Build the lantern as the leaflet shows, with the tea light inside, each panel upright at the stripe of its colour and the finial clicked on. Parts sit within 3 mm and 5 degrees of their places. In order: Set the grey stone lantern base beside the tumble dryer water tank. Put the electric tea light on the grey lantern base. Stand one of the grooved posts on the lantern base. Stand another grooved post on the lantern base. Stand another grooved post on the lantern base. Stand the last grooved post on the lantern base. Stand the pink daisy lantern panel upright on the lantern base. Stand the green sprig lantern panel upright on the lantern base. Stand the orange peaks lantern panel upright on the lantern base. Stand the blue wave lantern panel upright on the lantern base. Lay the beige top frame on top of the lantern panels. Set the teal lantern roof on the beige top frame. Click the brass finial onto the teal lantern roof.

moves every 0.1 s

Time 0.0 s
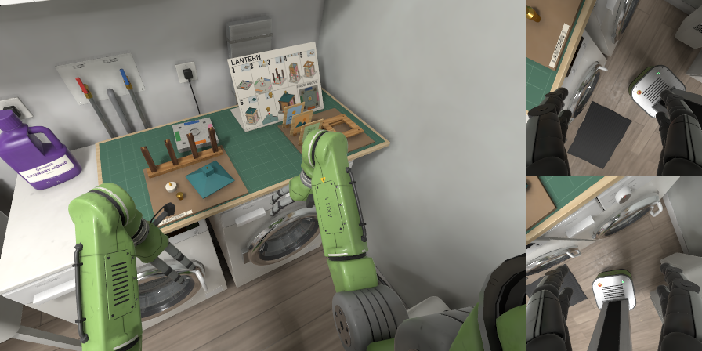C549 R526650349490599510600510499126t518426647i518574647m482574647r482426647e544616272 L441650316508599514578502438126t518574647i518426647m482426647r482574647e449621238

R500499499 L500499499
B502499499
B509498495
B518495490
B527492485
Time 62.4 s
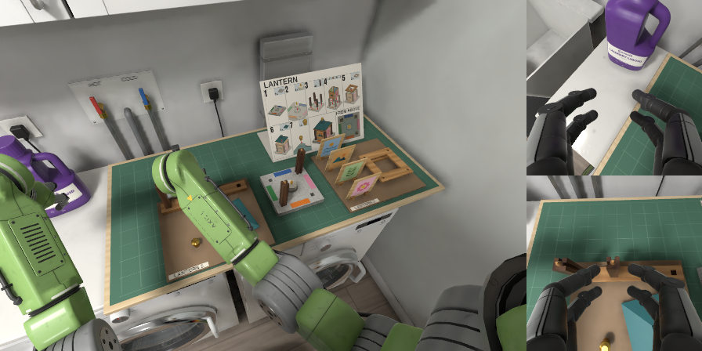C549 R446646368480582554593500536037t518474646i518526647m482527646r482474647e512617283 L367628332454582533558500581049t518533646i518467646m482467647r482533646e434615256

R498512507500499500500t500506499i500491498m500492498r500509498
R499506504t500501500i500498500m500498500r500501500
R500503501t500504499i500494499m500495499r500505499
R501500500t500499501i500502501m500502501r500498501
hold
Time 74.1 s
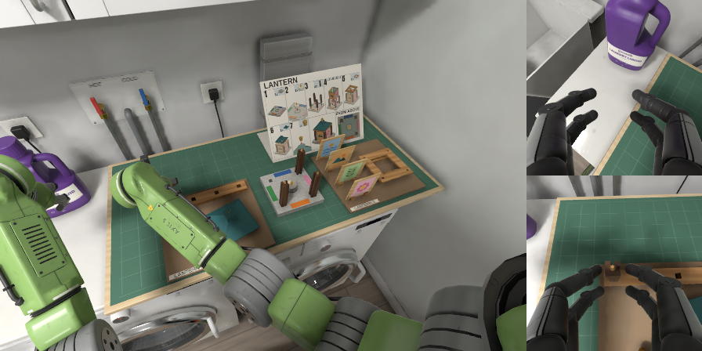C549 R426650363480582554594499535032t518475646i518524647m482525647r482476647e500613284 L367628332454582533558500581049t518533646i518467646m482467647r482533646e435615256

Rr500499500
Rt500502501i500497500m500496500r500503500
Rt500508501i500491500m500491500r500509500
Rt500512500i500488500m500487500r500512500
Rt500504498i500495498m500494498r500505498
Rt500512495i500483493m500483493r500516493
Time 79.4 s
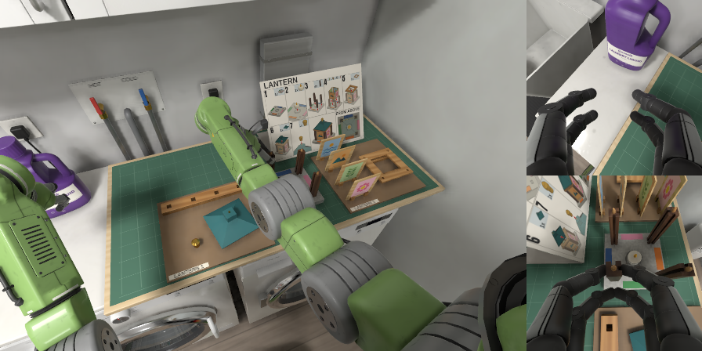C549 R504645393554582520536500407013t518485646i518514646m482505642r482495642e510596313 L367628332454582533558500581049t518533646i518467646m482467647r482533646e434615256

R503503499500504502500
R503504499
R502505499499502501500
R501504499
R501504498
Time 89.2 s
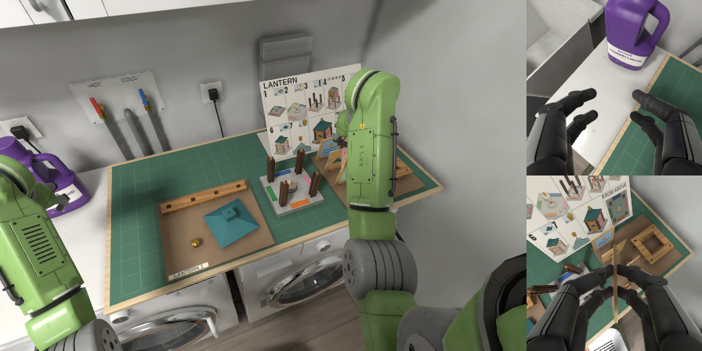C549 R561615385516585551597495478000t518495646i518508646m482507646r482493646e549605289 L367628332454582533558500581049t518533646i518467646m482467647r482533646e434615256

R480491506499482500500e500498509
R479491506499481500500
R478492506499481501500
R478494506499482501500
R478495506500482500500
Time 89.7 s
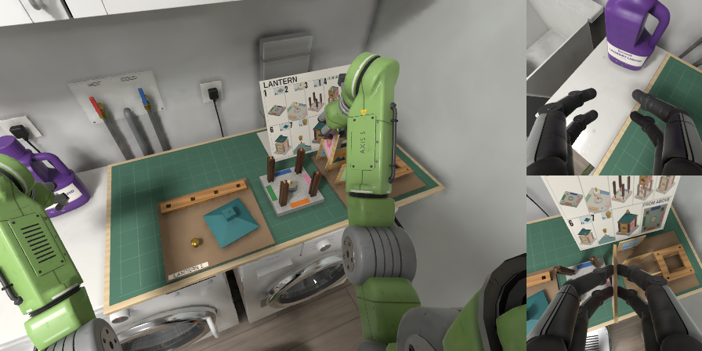C549 R548610389498586551599495512000t518495646i518508646m482507646r482493646e549602293 L367628332454582533558500582049t518533646i518467646m482467647r482533646e434615257

R479497506500483500500
R480501505500484500500
R482507504500487500500
R486512503500490500500
R492513502
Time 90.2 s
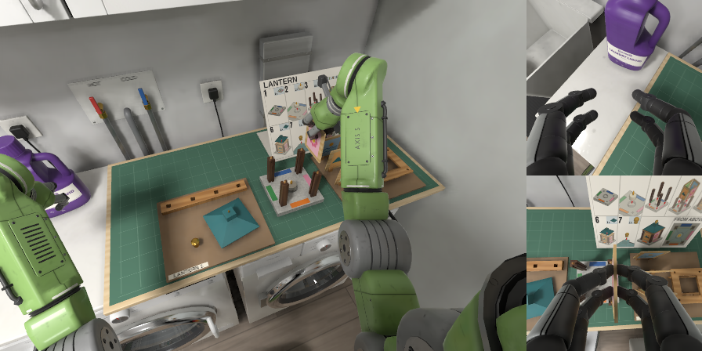C549 R539614391487586549593494535000t518495646i518508646m482507646r482493646e548601296 L367628332454582533558500581049t518533646i518467646m482467647r482533646e434615256

R497512500500498501500
R499508499
R501505498
R501502499
R501502499
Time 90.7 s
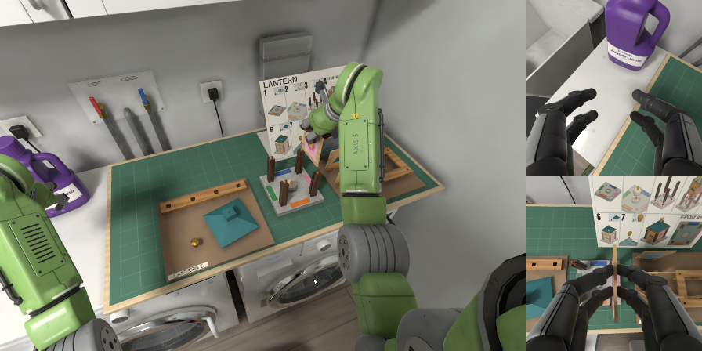C549 R538617392486586549593495536000t518495646i518508646m482507646r482493646e548604295 L367628332454582533558500581049t518533646i518467646m482467647r482533646e434615257

R500501499m500464474
R500501499
hold
hold
hold
R500501498
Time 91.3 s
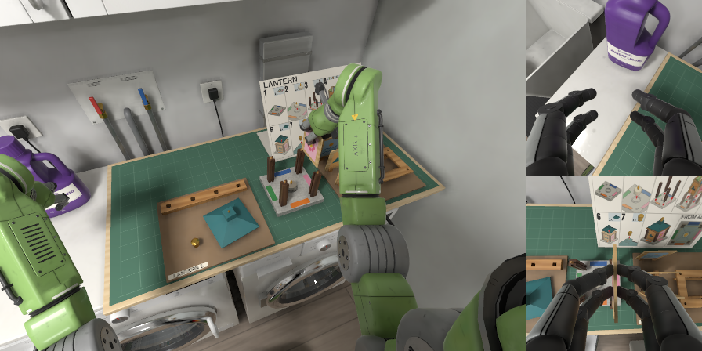C549 R538618392486586549593495536000t518495646i518508646m482507646r482493646e548604295 L367628332454582533558500581049t518533646i518467646m482467647r482533646e434615256

R500503499501500499500
R500504499501500498500
R500504499
R500503499
R500503499
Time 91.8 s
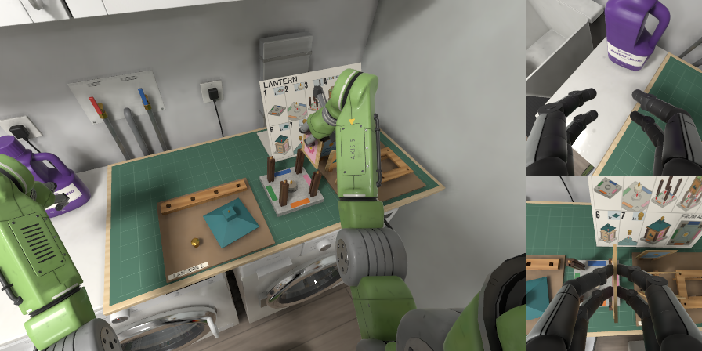C549 R538620392487586550593493536000t518495646i518508646m482507646r482493646e547606294 L367628332454582533558500581049t518533646i518467646m482467647r482533646e434615257

R500503499
R500503500
R500503500
R500503500
R500503499
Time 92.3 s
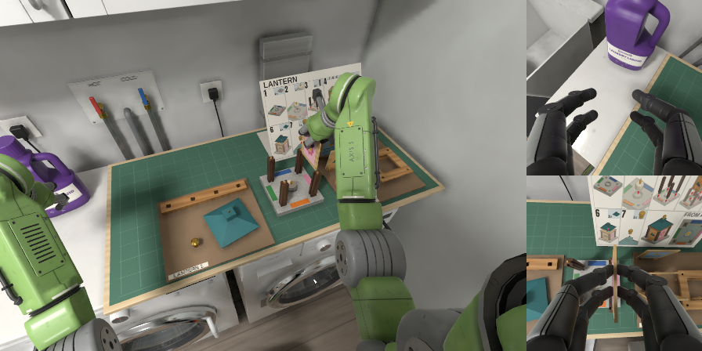C549 R538622392487586549593493536000t518495646i518508646m482507646r482493646e547607294 L367628332454582533558500581049t518533646i518467646m482467647r482533646e434615256

R501503499
R501502499
hold
hold
R501503497502500501500
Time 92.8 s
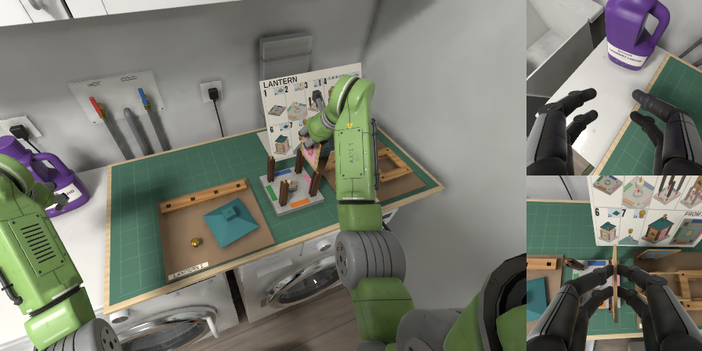C549 R538623392487586550593493536000t518495646i518508646m482507646r482493646e547607294 L367628332454582533558500581049t518533646i518467646m482467647r482533646e434615256

R502507495503500501500
R502513494504500502500
R502518493505500502500
R502525495504499502500
R502531498
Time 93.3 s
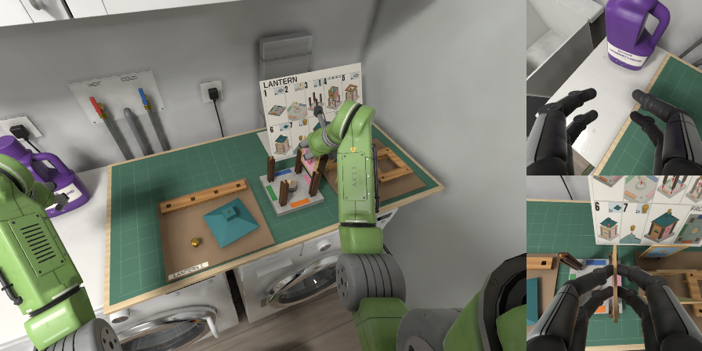C549 R539634390484582555593494536000t518495646i518508646m482507646r482493646e548615287 L367628332454582533558500582049t518533646i518467646m482467647r482533646e434615257

R501534500
R500533499
R500526499t500524485m500464473
R501519499
R501511498
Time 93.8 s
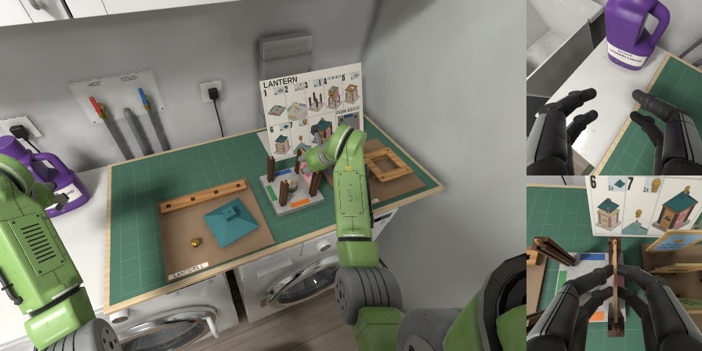C549 R539648390484582555593494536000t518495646i518508646m482506646r482493646e548622283 L367628332454582533558500581049t518533646i518467646m482467647r482533646e434615257

R500506498
R500501499
hold
hold
Rt500513494i500479490m500480489r500520490
R501498499t500501500i500499500m500499500r500501500
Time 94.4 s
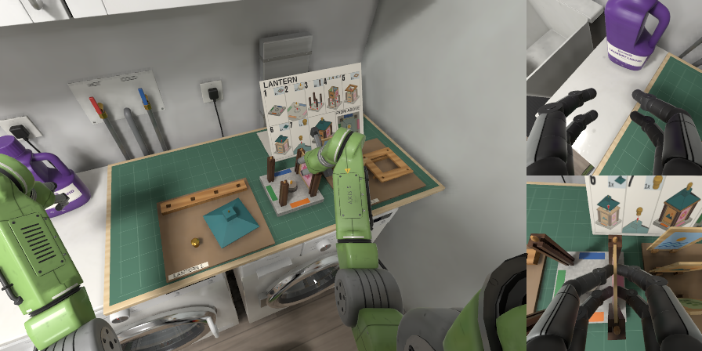C549 R539649390484582555593494536000t518494646i518508646m482507646r482493646e548623282 L367628332454582533558500581049t518533646i518467646m482467647r482533646e434615257

Rt500499500i500501500m500501500r500499500
R500497499t500499500i500501500m500501500r500499500
R500492499t500498499i500501499m500501499r500499499
R500486499500501500500t500498499i500502499m500502499r500498499
R501479499500504500500t500491499i500508499m500508499r500491499
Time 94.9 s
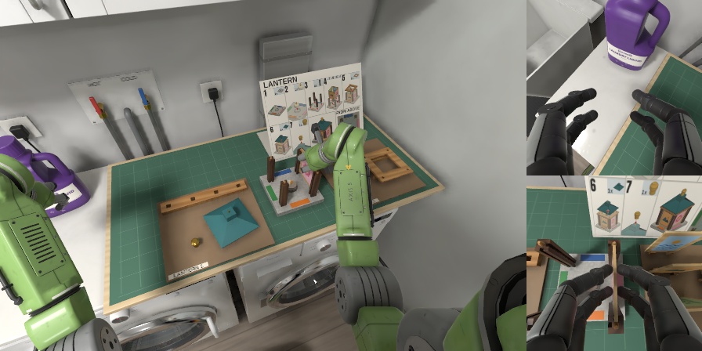C549 R539645390485582556593494535005t518491646i518512646m482510646r482490646e548621283 L367628332454582533558500581049t518533646i518467646m482467647r482533646e434615257

R501476498500508500500t500486500i500513500m500514500r500486500
R501476499500512500500t500486501i500512501m500514501r500486501
R501479499500516501500m500509501
R502479499500518501500r500496500
R504481500499519501500
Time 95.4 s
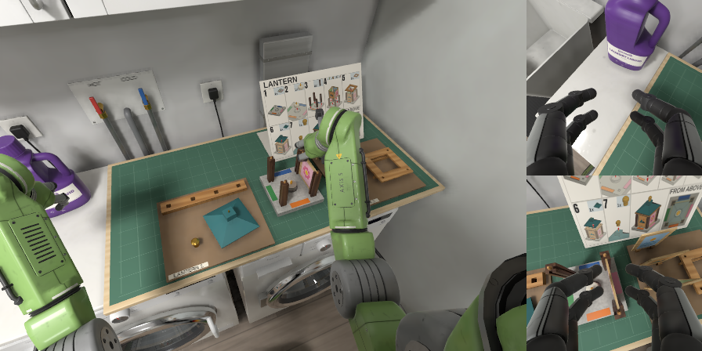C549 R540633390499582558599495509033t518475647i518524647m482524647r482475647e546618285 L367628332454582533558500582049t518533646i518467646m482467647r482533646e434615257

R507481500500519500500
R509483500500519500500
R512485500500519501500
R514488500500519501500
R516492501500519500500
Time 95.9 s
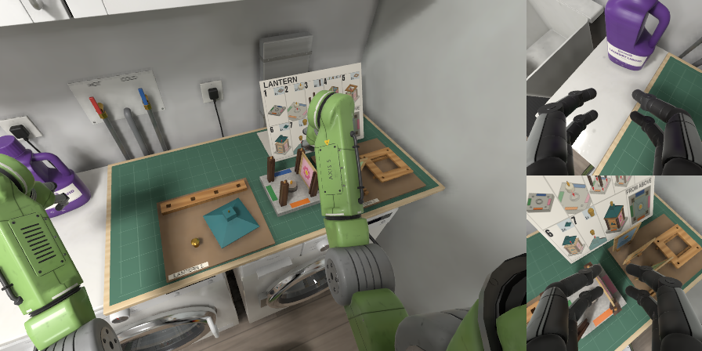C549 R546625391518582555596496474033t518475647i518524647m482525647r482475646e543613290 L367628332454582533558500581049t518533646i518467646m482467647r482533646e434615257

R518496501500519500500
R519500501500519501500
R519503501500519501500
R518506501500519500500
R517507501501519500500
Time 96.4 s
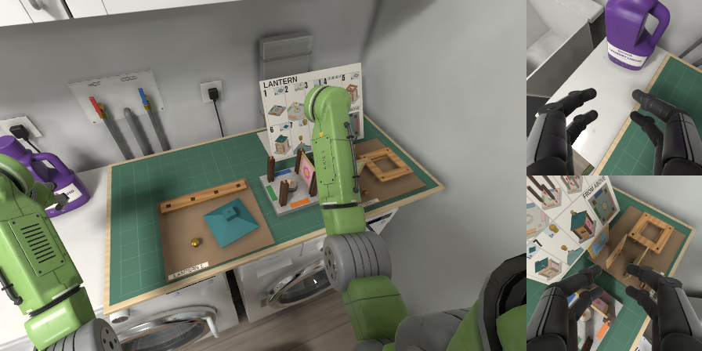C549 R556627392535582545582498442033t518475647i518524647m482525647r482475646e543610294 L367628332454582533558500581049t518533646i518467646m482467647r482533646e434615257

R517507501501519500500
R518507501501519500500
R517508501500519501500
R517508501501519501500
R516508501501518500500
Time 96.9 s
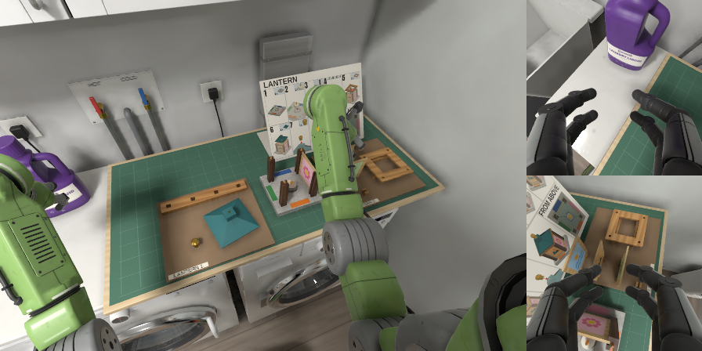C549 R566631392548582532556499417033t518475647i518524647m482525647r482475646e543609300 L367628332454582533558500581049t518533646i518467646m482467647r482533646e434615256

R516509501501517500500
R515510501501516500500
R514510500500513500500
R510511500500508500500
R507511500501504500500
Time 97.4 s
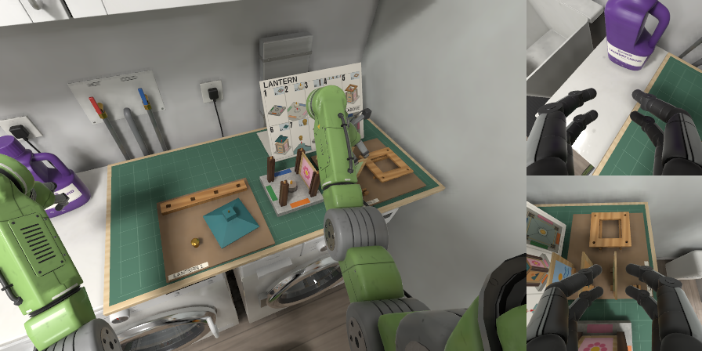C549 R573637393554582520536500407033t518475647i518524647m482525647r482475646e544607306 L367628332454582533558500581049t518533646i518467646m482467647r482533646e434615256

R504508500
R502504499
hold
hold
hold
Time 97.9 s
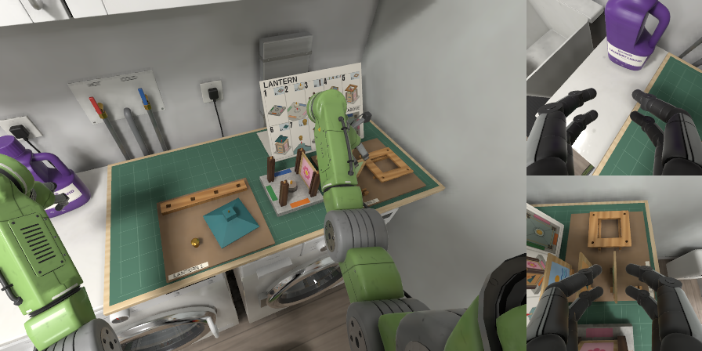C549 R573639393554582520535500406033t518475647i518524647m482525647r482475646e544608306 L367628332454582533558500581049t518533646i518467646m482467647r482533646e434615256

R503505499499500500500t500505500i500496500m500495500r500505500
R505512500497499500500
R506519501497499500500t500503499i500496499m500497499r500503499
R506523501498500499500t500508498i500487496m500489497r500511497
R505521500499500499500t500501500i500499500m500499500r500501500
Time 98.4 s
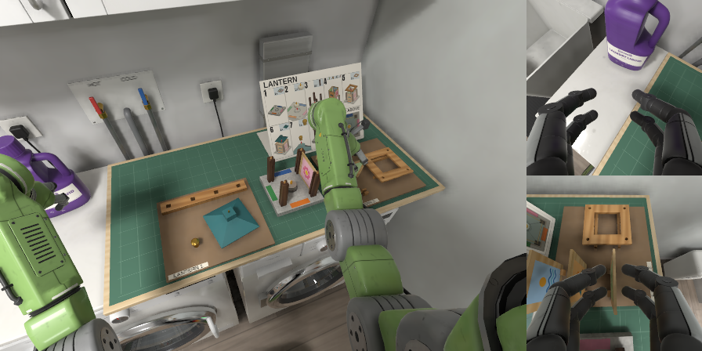C549 R576648394555582517535496407017t518483646i518516645m482516645r482483645e545610307 L367628332454582533558500581049t518533646i518467646m482467647r482533646e434615256

R503515500t500499501m500501501
R501509499
R501504499
hold
Rm500501500
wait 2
Rt500506500i500495500m500495500r500504500
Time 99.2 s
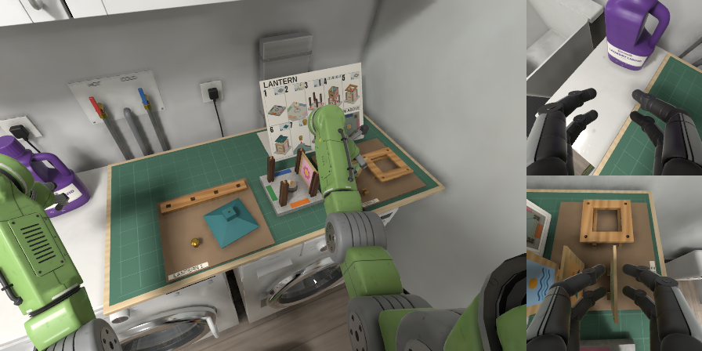C549 R577652394555582517536496407023t518480647i518520647m482520647r482480646e545612307 L367628332454582533558500581049t518533646i518467646m482467647r482533646e434615256

hold
Rt500506500i500495500m500495500r500504500
Rt500506500i500495500m500495500r500504500
Rt500506500i500495500m500495500r500504500
Rt500506500i500494500m500495500r500504500
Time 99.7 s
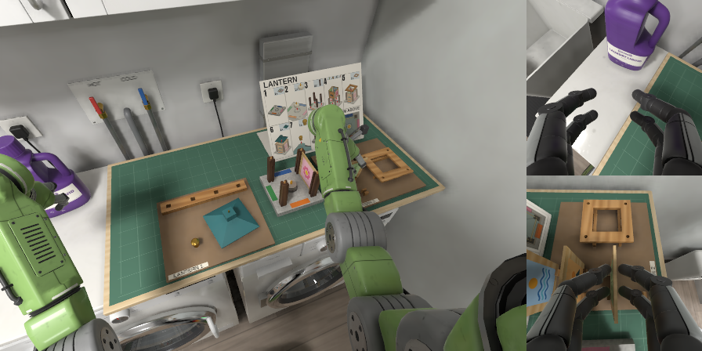C549 R577652394555582517536496407007t518490647i518513647m482513647r482486646e545612307 L367628332454582533558500581049t518533646i518467646m482467647r482533646e434615256

Rt500506500i500494500m500495500r500504500
Ri500494500m500495500r500504500
Rt500500499i500499499m500495500r500504500
Rm500495500r500504500
Rt500508497i500490496m500493497r500506498
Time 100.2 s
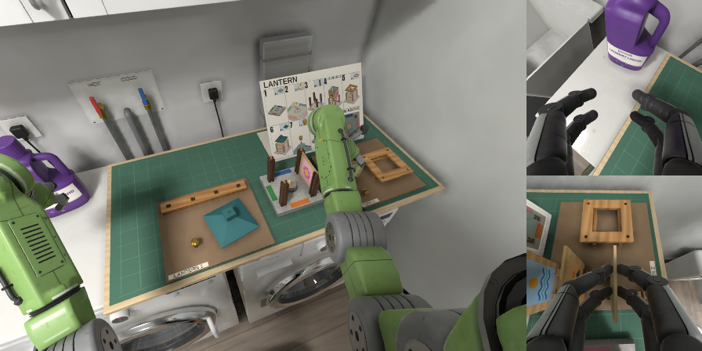C549 R577652394555582517536496407002t518492647i518510647m482508647r482490647e545612307 L367628332454582533558500581049t518533646i518467646m482467647r482533646e434615256

Rt500519491i500475488m500479488r500521489
Rt500527485i500463477m500467477r500533478
R500496499t500529482i500460473m500464473r500536475
R500490498t500528482
R500482498500499500500
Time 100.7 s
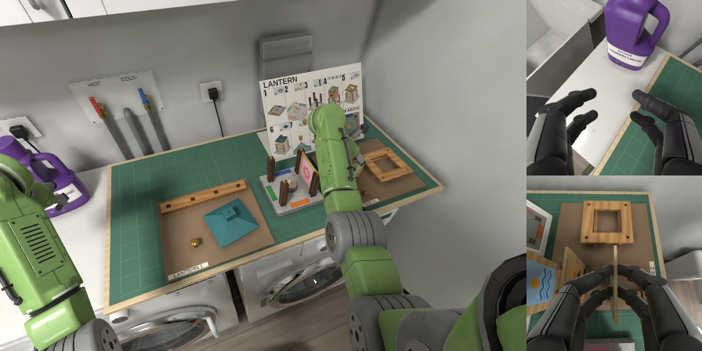C549 R576650394554582517536496407000t519495647i518508647m482506646r482492645e545611307 L367628332454582533558500581049t518533646i518467646m482467647r482533646e434615256

R499474498500498500500m500465475
R497467498500494501500
R494465498499489501500
R492467496499485501500
R488470496499482501500
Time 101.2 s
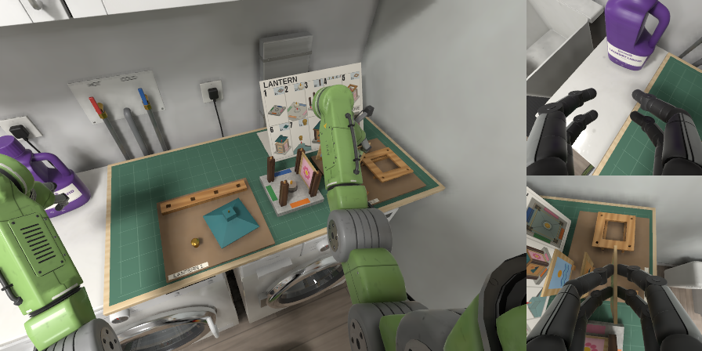C549 R574634394550583525550496414000t519495647i518508647m482506646r482492645e545607305 L367628332454582533558500582049t518533646i518467646m482467647r482533646e434615256

R485473495499481500500
R483475495500482500500
R480478494499482501500
R478480494499482501500
R476482494499482501500
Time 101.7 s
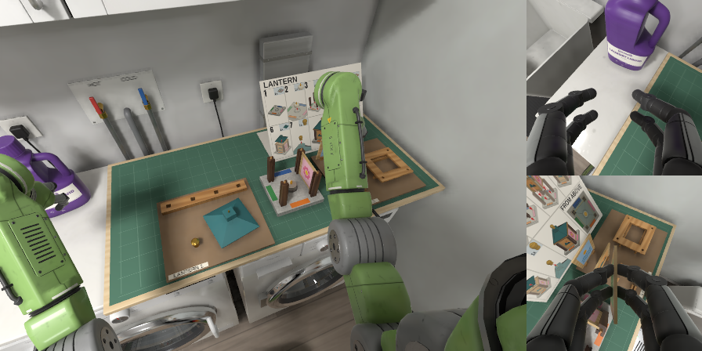C549 R563621392538584540577495436000t519495647i518508647m482506646r482492645e544605299 L367628332454582533558500582049t518533646i518467646m482467647r482533646e434615256

R475484493499482501500
R474486493499482500500
R474488493499482500500
R473490493499481501500
R473490494499481501500
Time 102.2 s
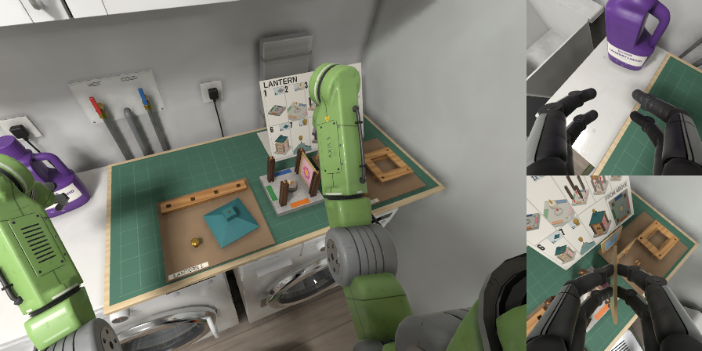C549 R549615389522584549594495466000t519495647i518508647m482506646r482492645e542604294 L367628332454582533558500582049t518533646i518467646m482467647r482533646e434615257

R473491494499482500500
R472492493499482500500
R471493493499482501500
R472494493499482501500
R472495493499481500500
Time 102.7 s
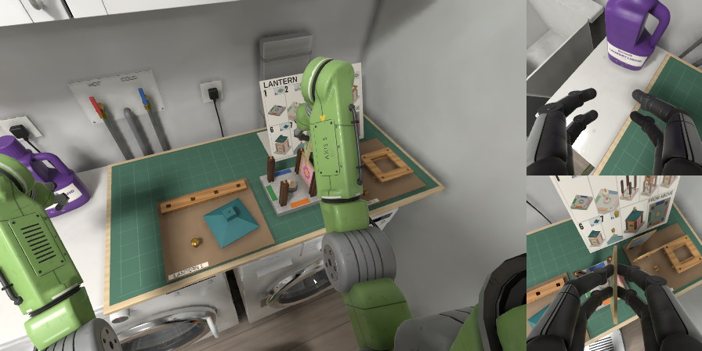C549 R533611386505585552600495499000t519495647i518508647m482506646r482492645e540603292 L367628332454582533558500582049t518533646i518467646m482467647r482533646e434615257

R472496493499481500500
R472497494499482500500
R473499494499483500500
R475504494499486500500
R478509494500489501500
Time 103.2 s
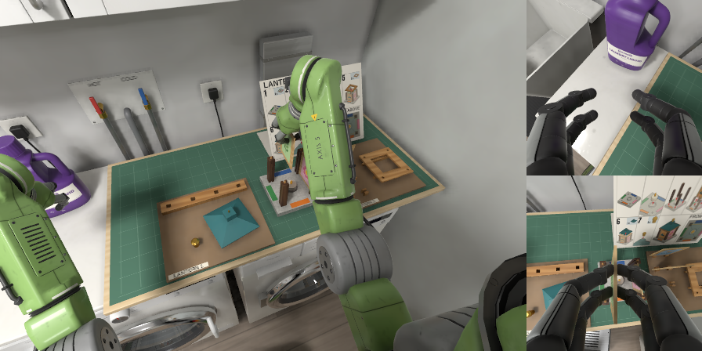C549 R517611383490586549595494530000t519495647i518508647m482506646r482492645e538602291 L367628332454582533558500582049t518533646i518467646m482467647r482533646e434615257

R484512496500493501500
R493513497
R498511498
R501507499
R501504499e501500499
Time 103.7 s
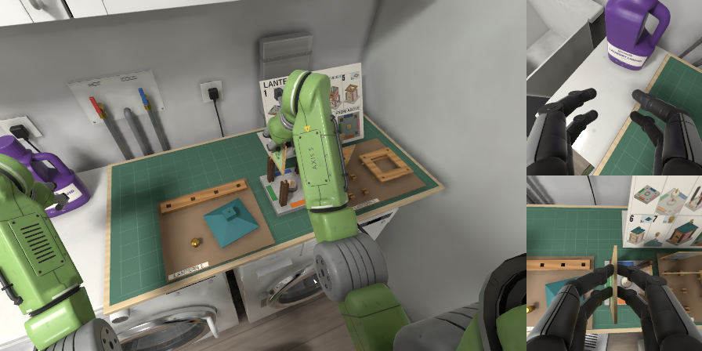C549 R512617382486586549593495536000t519495647i518508647m482506646r482492645e537605290 L367628332454582533558500581049t518533646i518467646m482467647r482533646e434615257

R501503499e501499499
Re500500500
R501501499
hold
hold
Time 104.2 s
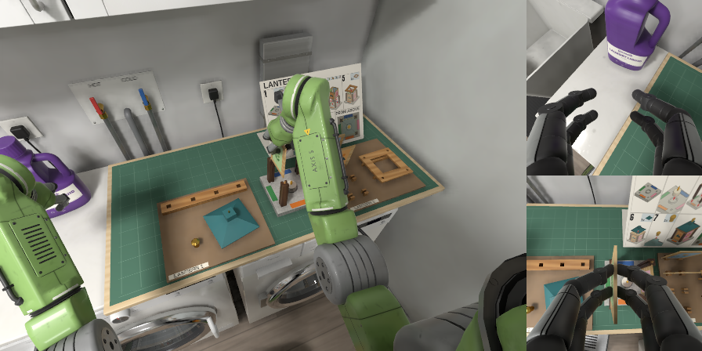C549 R512618382486586549593495536000t519495647i518508647m482506646r482492645e538606289 L367628332454582533558500581049t518533646i518467646m482467647r482533646e434615256

hold
hold
hold
R501499498
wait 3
R501501499500499499500t500527483m500464474
R501503499501498497500
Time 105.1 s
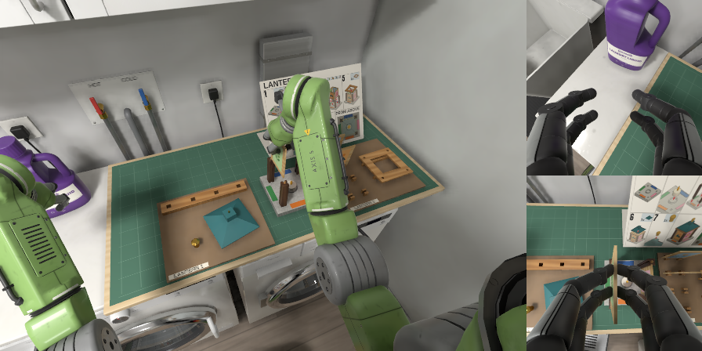C549 R513618382486586548593494537000t519495647i518508647m482506646r482492645e538606289 L367628332454582533558500581049t518533646i518467646m482467647r482533646e434615256

R500504498502498497500
R500504498501499498500
R501504499
R501504499
R500504499
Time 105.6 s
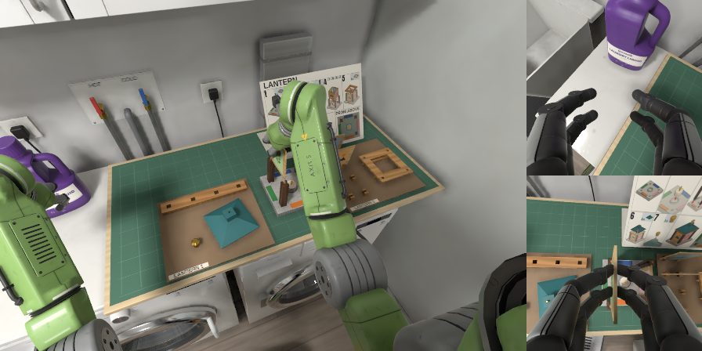C549 R513621382488586549592491538000t519495647i518508647m482506646r482492645e537608288 L367628332454582533558500581049t518533646i518467646m482467647r482533646e434615256

R500503500
R500502501
R501503500
R501503499
R501503499
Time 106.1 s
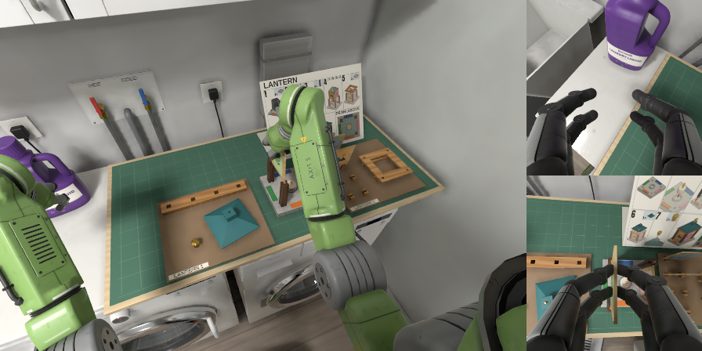C549 R512623383488586549592491538000t519495647i518508647m482506646r482492645e537609288 L367628332454582533558500581049t518533646i518467646m482467647r482533646e434615256

R501502499
hold
hold
hold
R501503497502499501500
